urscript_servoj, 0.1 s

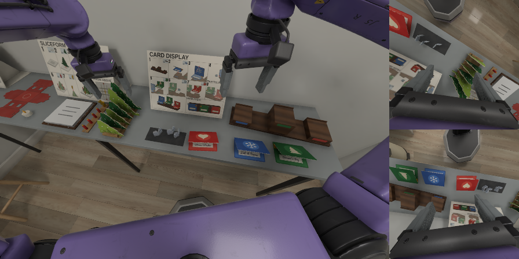R joints 150 48 68 108 -1 -127 102, 382 -184 348, 0 0 -100, 0 100 0, 94. L joints 157 13 19 87 7 -89 44, 525 211 270, 0 0 -100, 0 100 0, 94. Torso joints 692. Base. Camera 120 -11 576, 55 -9 -83, -16 -99 0
servoj([2.6190, 0.8369, 1.1803, 1.8847, -0.0155, -2.2231, 1.7809]) # right
rq_move(0) # right
servoj([2.7378, 0.2326, 0.3247, 1.5202, 0.1138, -1.5576, 0.7725]) # left
rq_move(0) # left
set_torso([0.692])
set_base([0.000, 0.000, 0.0000])

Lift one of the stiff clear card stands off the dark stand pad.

servoj([2.5779, 0.7840, 1.1674, 1.8965, -0.0978, -2.1158, 1.8373]) # right
rq_move(109) # right
servoj([2.6976, 0.2353, 0.3193, 1.4789, 0.1761, -1.6047, 0.8139]) # left
rq_move(109) # left
set_base([0.000, 0.000, 0.0003])
